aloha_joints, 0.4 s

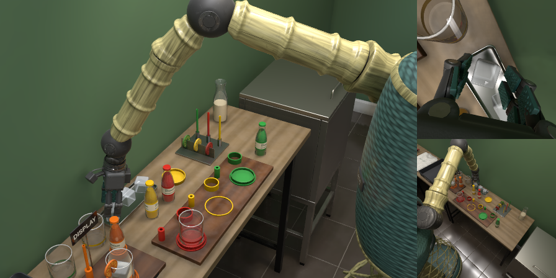R joints 114 0 -1 84 12 -21 -33, 870 -219 894, 16 6 -99, 36 -93 0, 58. Torso joints 793. Base. Camera 463 911 1946, 8 -82 -57, -100 -9 0
[1.991, 0.004, -0.017, 1.466, 0.214, -0.370, -0.575, 0.52, 0.793, 0.000, 0.000, 0.000]

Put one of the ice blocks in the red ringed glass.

[1.991, 0.007, -0.015, 1.469, 0.213, -0.362, -0.578, 0.52, 0.793, 0.000, 0.000, 0.000]
